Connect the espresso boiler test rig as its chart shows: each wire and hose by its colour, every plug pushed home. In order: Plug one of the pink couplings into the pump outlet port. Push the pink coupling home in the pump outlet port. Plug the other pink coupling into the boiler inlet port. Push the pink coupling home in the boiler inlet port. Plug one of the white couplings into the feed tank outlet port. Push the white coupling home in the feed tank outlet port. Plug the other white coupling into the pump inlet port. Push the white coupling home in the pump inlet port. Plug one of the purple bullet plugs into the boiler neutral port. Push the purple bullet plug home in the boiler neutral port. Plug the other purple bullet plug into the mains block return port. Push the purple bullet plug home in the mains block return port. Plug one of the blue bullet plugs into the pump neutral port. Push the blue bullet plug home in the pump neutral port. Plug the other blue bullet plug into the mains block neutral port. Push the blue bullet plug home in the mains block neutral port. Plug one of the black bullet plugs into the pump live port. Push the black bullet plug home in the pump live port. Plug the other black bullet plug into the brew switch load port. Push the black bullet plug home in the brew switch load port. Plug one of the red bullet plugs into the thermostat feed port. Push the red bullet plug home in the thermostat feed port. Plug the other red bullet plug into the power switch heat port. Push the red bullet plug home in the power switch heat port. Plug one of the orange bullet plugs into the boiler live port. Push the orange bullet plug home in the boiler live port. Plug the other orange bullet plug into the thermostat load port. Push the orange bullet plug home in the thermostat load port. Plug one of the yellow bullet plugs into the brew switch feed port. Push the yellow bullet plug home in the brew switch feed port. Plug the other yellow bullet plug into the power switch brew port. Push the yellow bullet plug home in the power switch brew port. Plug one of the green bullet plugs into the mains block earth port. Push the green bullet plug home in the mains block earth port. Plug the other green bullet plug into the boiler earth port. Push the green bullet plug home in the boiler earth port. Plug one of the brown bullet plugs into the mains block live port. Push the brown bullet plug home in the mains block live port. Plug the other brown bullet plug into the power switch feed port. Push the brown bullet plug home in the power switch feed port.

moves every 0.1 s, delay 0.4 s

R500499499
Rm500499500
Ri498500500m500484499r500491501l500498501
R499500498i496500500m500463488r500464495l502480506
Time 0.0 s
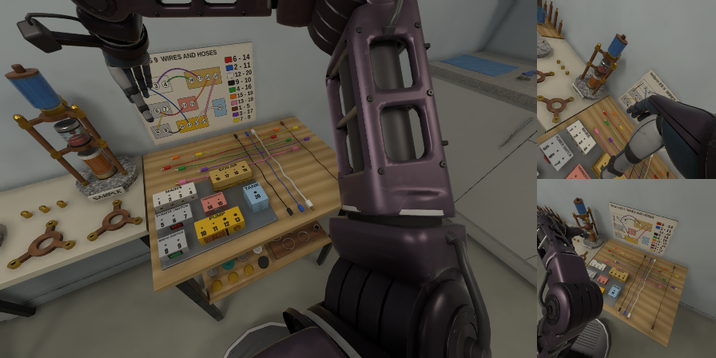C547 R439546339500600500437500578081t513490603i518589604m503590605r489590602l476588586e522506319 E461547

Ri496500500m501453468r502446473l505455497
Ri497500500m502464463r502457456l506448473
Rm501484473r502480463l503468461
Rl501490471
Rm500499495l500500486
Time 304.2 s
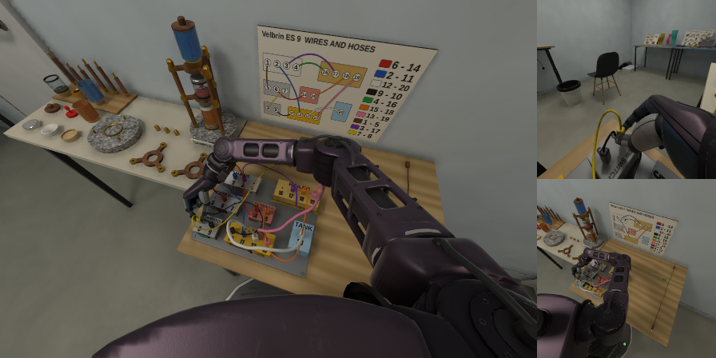C558 R453629300505575434400500492000t513531605i513550605m506538553r491535547l482535543e534582312 E495557

hold
hold
hold
R500501498t501517493i503483493r500501499
R500502498t501518493i503482493
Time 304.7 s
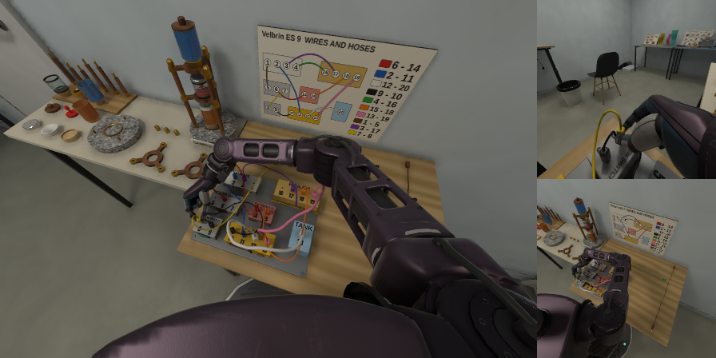C558 R453629301505575434400500492000t513531605i513550605m506538553r491535547l482535543e534582312 E495557

R501504499
R501505499
R501506499
R501506499
hold
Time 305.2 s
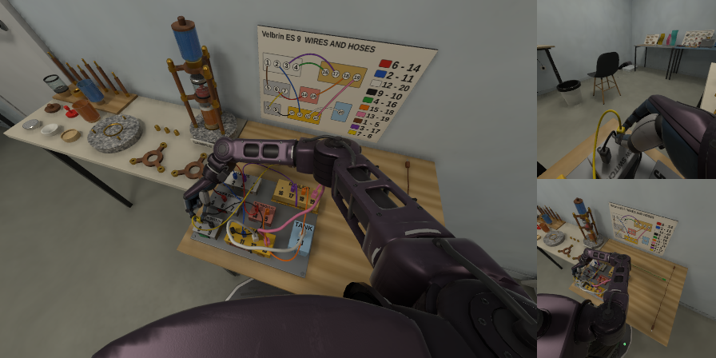C558 R453629300505575434400500492000t513531604i513550605m506538553r491536547l482535543e534582312 E495557

R500503499
hold
hold
Rt501516494i503484494m500500501r500500501
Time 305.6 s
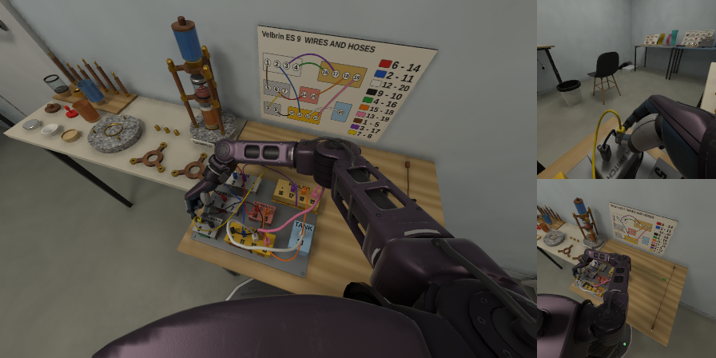C558 R453630300505575434400500492000t513531604i513550605m506538553r491536547l482535543e534583311 E495557

R500502499t500507497i501491497m500500502r500499503l500500502
R500501500t499497499i500500499m500500505r500498507l501498504
R499501500t499493500i499503500m500499505r500499505l500499504
R499500500t499493500i500504500
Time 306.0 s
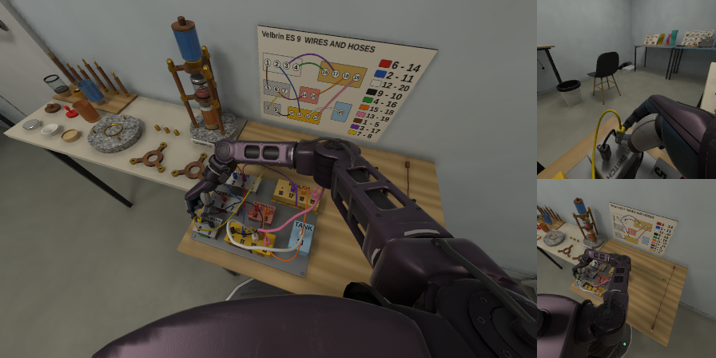C558 R453631301505575434400500492000t513531604i513550605m506538553r491536547l482535543e534583311 E495557

R499498499m500500502r500500502l500500501
R498492498i500501500m500500502l500500501
R498486497t500505500i500496500m500500504r500500502l501499503
R498485498t500505500
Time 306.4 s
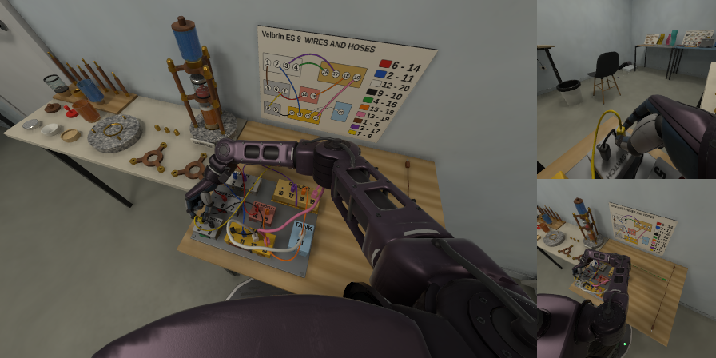C558 R453631301505575434400500492004t513528604i513552605m506537557r492534552l482533547e534583311 E495557

R499488498i500495500r500500501
Rt500505500i500495500
Ri501495500
Rt501505500i501495500
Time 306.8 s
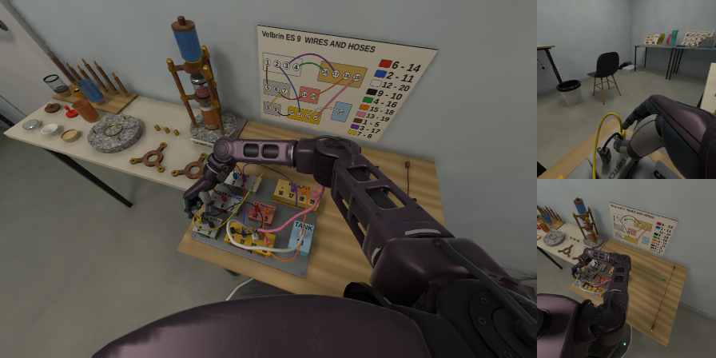C558 R452628300505575434400500492009t512524604i513554605m506537560r492534554l482533549e534582312 E495557

Rt501505500i501495500
R499502499t501506500i501494499
R500504499t501507499i501493498
R500506499t500508499i501493498
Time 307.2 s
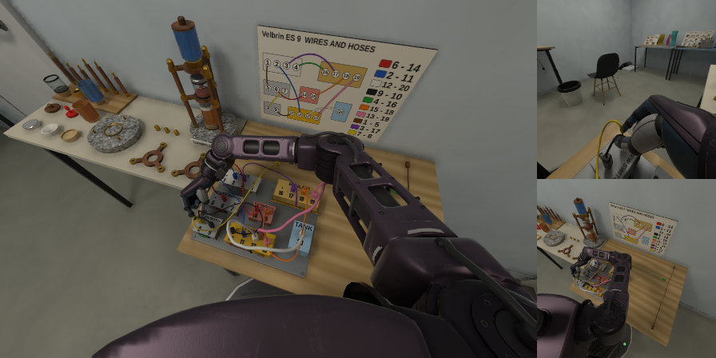C558 R452625300505575434400500492001t512529605i513548606m506537562r492534555l482533550e535580312 E495557

R500507499t501510497i501493498l500500499
R500507499t501518494i502485494m500500497r500500498l500500498
R501507500t502526489i504477489
R501508500t502523490i503480490r500500497l501500498e499501500
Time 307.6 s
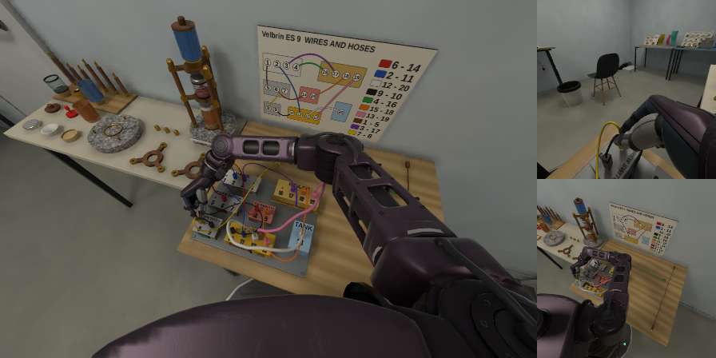C558 R452625300505575434400500492000t512530606i514545606m506537562r492534555l482533550e534580312 E495557

R501510499t500517494i500486494m500500497l501500498
R501511499t501513496i501491497r500500498
R501511499t500513496r500501498l500501499
Rr500501499
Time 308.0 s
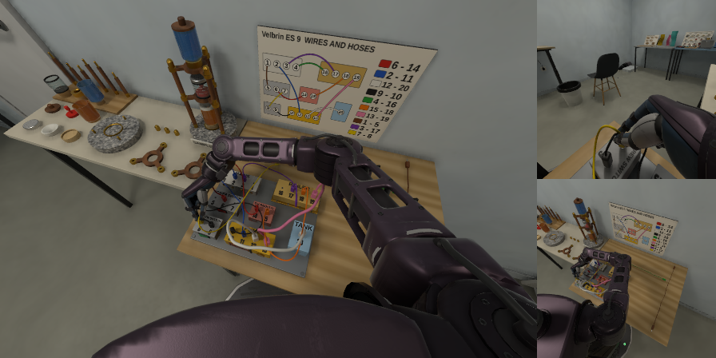C558 R452627300505575434400500492000t514531606i516543606m506537561r492534554l482533549e534581312 E495557

Rt500515496
R501508499i500491497m500500501
Ri500491496
hold
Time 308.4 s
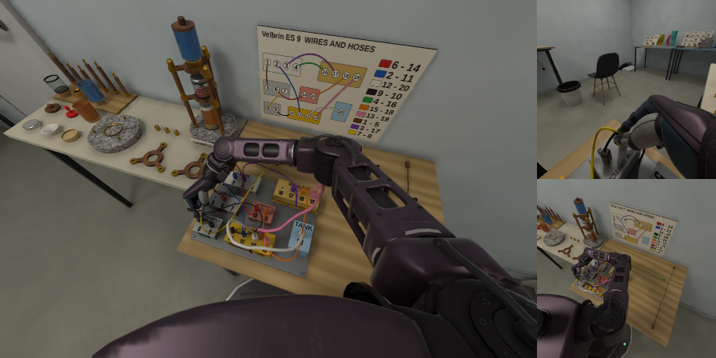C558 R452628300505575434400499492000t514530606i516542605m506537557r492534552l483533547e534582312 E495557

Ri501490496
hold
R501509500
R500505500t501509497i501495498m500500501r500500501l500500501
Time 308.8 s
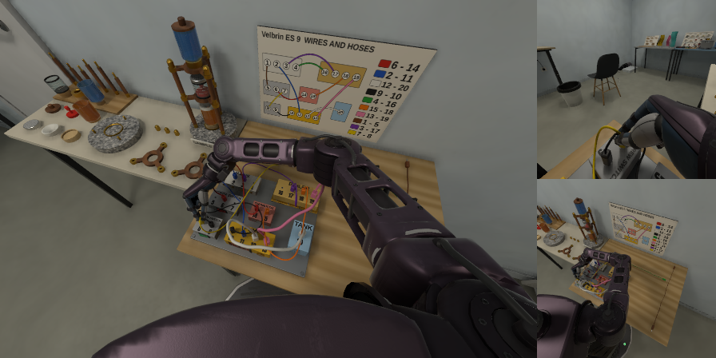C558 R452628301504575434400499492000t512531606i514542605m506537558r492535551l482534547e534582312 E495557

R499502500t500500498i499505500m500500503r500500502l500499502
R498501499t500495498i498511500m500500504l500499502
R499499499t500495498i498512500r500500502l500499502
R499498499t501495499i499512500r500500502
R499496499t501498500i500504500l500500501
R499496499i500500501
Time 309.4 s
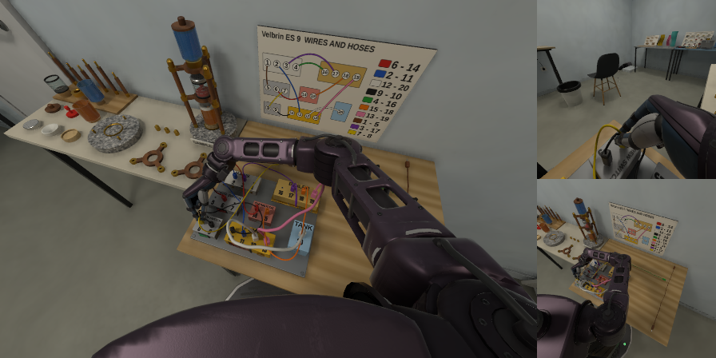C558 R452628300505575434400499492000t512530606i514543605m506537559r492535552l482533547e534581312 E495557

R500495501r500499501
R500492506i500499500
R499489511501500500500t500495500i500504499
R498486514505500500500t500494500
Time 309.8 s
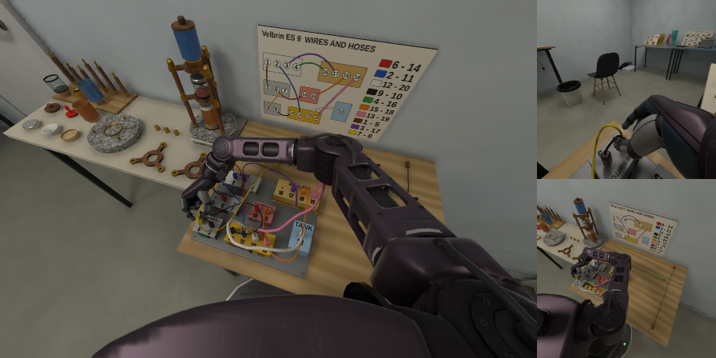C558 R452627300505575434400500492009t513525604i513555605m506537562r492534555l482532549e534581312 E495557

R497484515510500501500t500495500
R498481512515500501500t500499500
R499480509517500501500e508471509
R500479505519500501500
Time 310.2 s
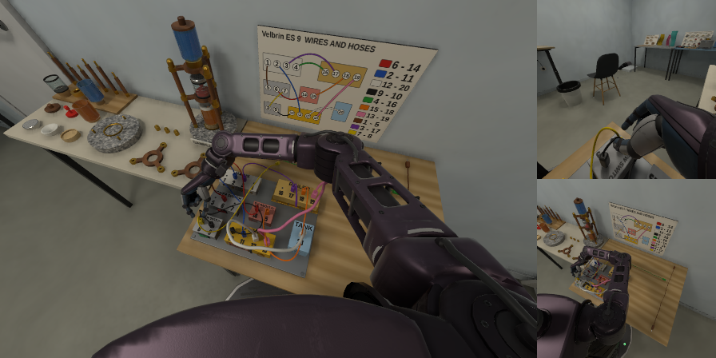C558 R452624302505575435400500492010t513524604i513554605m506537562r492534556l482533550e534579313 E495557

R499478504519500501500
R499477502519500502500
R499478501518500502500
R499478501518500501500
